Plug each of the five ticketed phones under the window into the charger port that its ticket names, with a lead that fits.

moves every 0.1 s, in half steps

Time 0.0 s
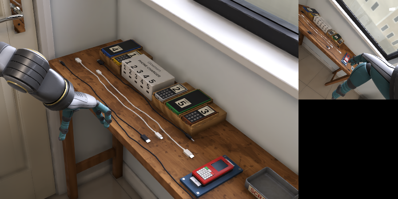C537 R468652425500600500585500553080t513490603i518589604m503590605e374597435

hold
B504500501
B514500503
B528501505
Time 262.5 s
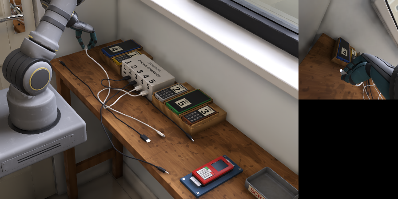C537 R448701599501600500599499515008t512529605i517549605m503549605e450615531

R520496482500548500500t501517494i500489496m501494498
R520496482500548500500t502519492i500488495
R522498482500548498500t502520492i499487495m500493497
R519500488500548498500i499488495m500493497
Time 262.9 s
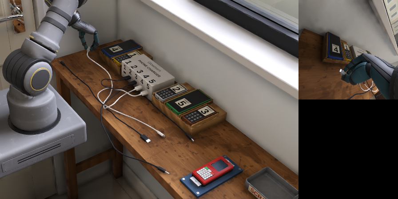C537 R452700596501600500599499484007t511529604i518549605m504550605e451618533

R519506496498548498500t503519493
R514512503498548500500
R509516509498548500500
R505518511500548498500
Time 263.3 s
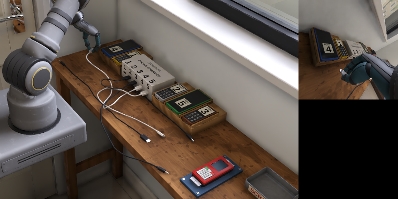C537 R454702596502600499591498458007t512529604i517549605m504549605e450623538

R505520511500548498500
R505522509500548498500
R507524507500548500500
R507524507500546500500t503518494
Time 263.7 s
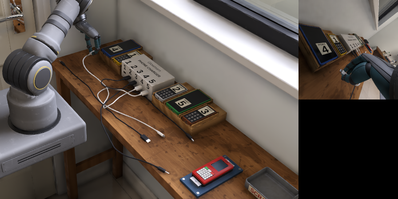C537 R455706598502600498576497435007t512529604i517549605m504549605e449630543

R508522505500542500500
R512520505500532500500
R513518507500520500500t503517494i500490496m500494497
R517516510t502515495i500491497m500495498
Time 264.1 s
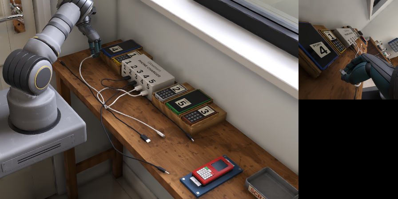C537 R456709599502600498561497421007t512529605i517549605m504549605e449637547

R517512510t502514495i500492497
R515508510t502513496m500496498
Rt502511496i499493497
Ri499493498
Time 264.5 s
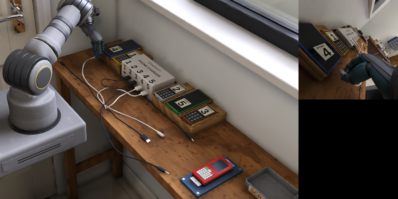C537 R459711601501600497560497420008t512529605i518549605m503549605e448639548

hold
R502498498t502516495i500490497m501495498
Rt502521492i499486494m501493497
Rt502520492
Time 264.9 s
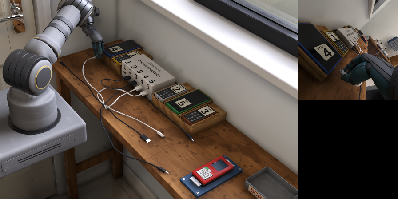C537 R459711601502600498560497420007t513529605i518549605m504549605e448640548

R508498503500498498500t502519493i499487495
R515498508t502518493i500489495m500494497
R519498510498496498500t502517494
R517498510t502516494i500490496m500495498
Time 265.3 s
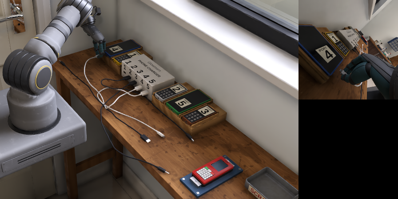C537 R460711602503600497561496421007t513529605i517549605m504549604e448640548

R513498507t502517494i500489496
R512498505t502519493i500488496m500494498
Rm500493497
R506500503t502518493
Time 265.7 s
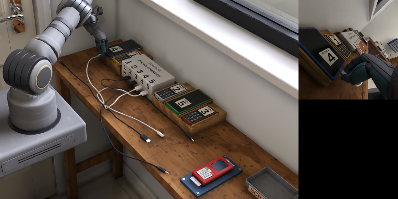C537 R462711603503600497562496421007t513529605i517549605m504549605e448642549

R504500502t501516494i500490496m500494497
R504500502t501513496i500492497m500496498
R504498500t501511496i499493497
Rt501510497
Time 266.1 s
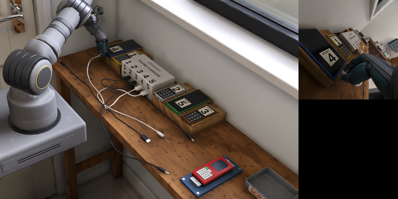C537 R463711604503600497562496421008t512529605i518549605m503549605e447643549

hold
Rt502514496i500491497m500495498
Rt502519493i500489496m500494497
hold
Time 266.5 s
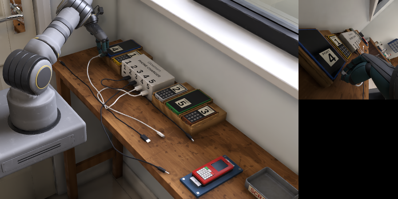C537 R463711604503600497562496422007t512528605i518548605m503549605e447643549

Rt504529487i499482492m501490496
Rt507539477i498474486m501486493
R502500500500502500500t507539475i499474485m501486492
R504500500500506500500t507540475i500473485m501485492
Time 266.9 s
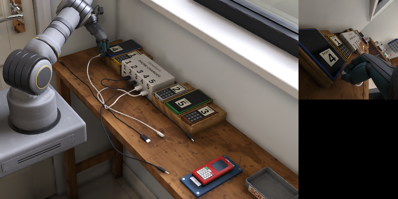C537 R463711604503600497562496421006t512530604i517548605m504548605e447643549

R504500502500510500500
R506500503500512500500
R506500503500512500500
R508500503500512500500
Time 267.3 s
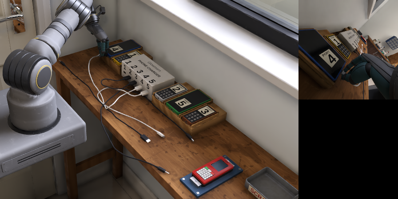C537 R463711604503600496557496418005t512529605i517548605m500547604e446645550

R508500503500510500500
R506500503500508500500
hold
hold
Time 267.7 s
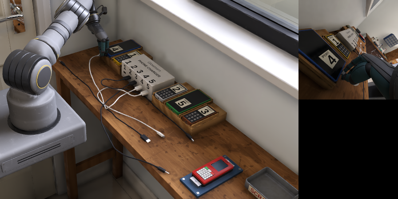C537 R463711605502600496553495415005t512529605i517548605m500547604e446647551

hold
hold
R508500499
R508500499500498500500
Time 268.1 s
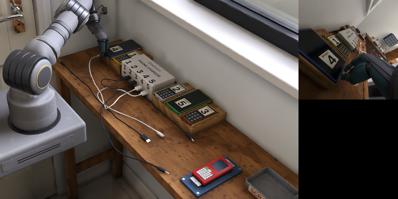C537 R463711605502600496553495415005t512529605i517548605m500547604e445647551

R510498499
R512500501
Rt507533477i499476485m502496498
hold
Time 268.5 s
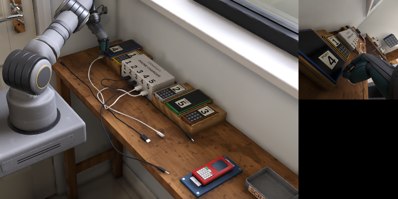C537 R464711605502600496554495416000t511536603i517545605m503539600e446647551

hold
R510504503
R510504501
Rt506532479i498477486
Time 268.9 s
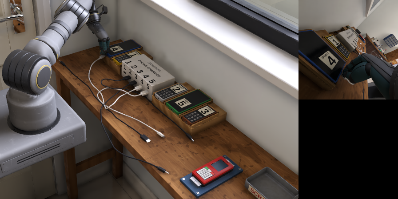C537 R464710605502600496554495416000t512536602i517545605m505539601e445647551

R508502501t504523487i499484491m500501500
R504500500t502504498i500498498m499509503
R500498498t501489502i500508501m499514504
R496496496t501486502i500510501m500513503
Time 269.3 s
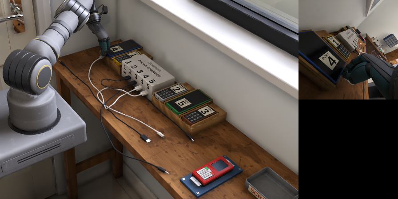C537 R464710605503600496553495416004t513533603i518548604m504550604e446647551

R494494495t500486502i500511502m499508502
R494494495t500493501i500505501
R496496498t500498500i500501500
R496498496502500498500
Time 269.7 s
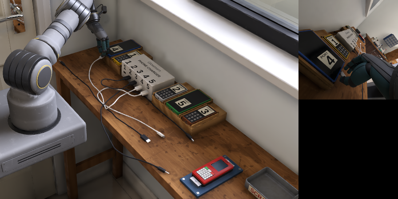C537 R463710604503600496554495416020t513523604i518556606m503555605e446646551

R496498496507500493500t500501500
R495498493514500485500
R495500493520500476500
R493502491525500472500
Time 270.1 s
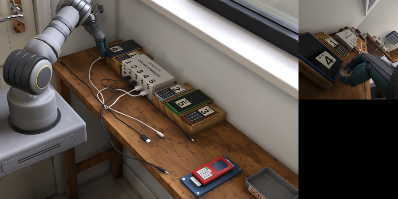C537 R462710604512599504553497415019t513524604i518555605m503555605e447641549

R493504491527502473500
R493502493522502476500
R496502496516500483500
R498500496509500491500
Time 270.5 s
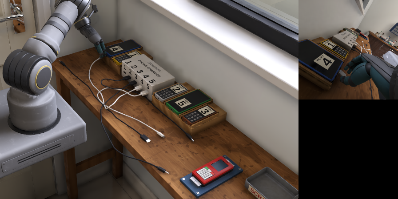C537 R462710603524596515553500415019t513524604i518555605m503555605e447635547

hold
hold
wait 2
R502504498504498498500
R502508498508494499500
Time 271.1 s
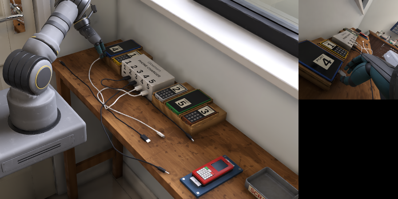C537 R461711603525595517553501415019t513524604i518555605m503555605e447634546

R502514496510494499500
R502514496510496499500
R502514498
R502510498
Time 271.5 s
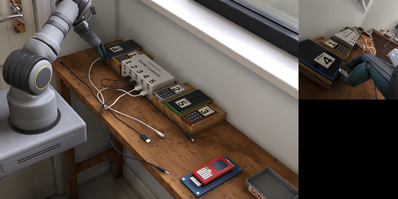C537 R462713603526594522555505417019t513524604i518555605m503555605e448633545

hold
hold
hold
Rt500503500i500497500m500497500
Rt500505500i500495500m500495500
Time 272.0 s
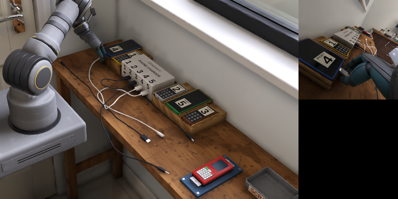C537 R462714603526594523555505417019t513524604i518555605m503555605e448633545

Ri500495500m500494500
Rt500505500i500495500
Rt501513496i500491497m501495498
Rt503527487i499483492m501491495
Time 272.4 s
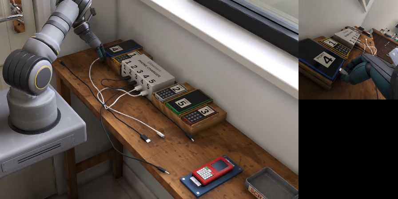C537 R462714603526594523555505417009t513528605i518550606m503550606e448633545

Rt504530484i499481490m501490494
Rt503525487i499483492m500491495
Rt503525488
Rt503526487i501482492
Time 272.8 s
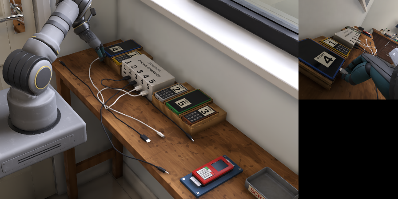C537 R462714603526594523555505417006t513530604i515549605m503549605e448633545

hold
hold
R502498498495498506500t503524489i503484493m501493497
R502494500489498513500
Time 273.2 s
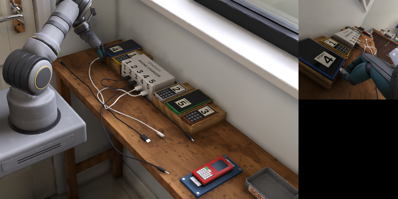C537 R462714603524595522556505417006t513530604i514549604m502549604e448633545

R504492500484498519500
R506492501480498524500
R506492501480498524500t502523489
R506492501480498524500
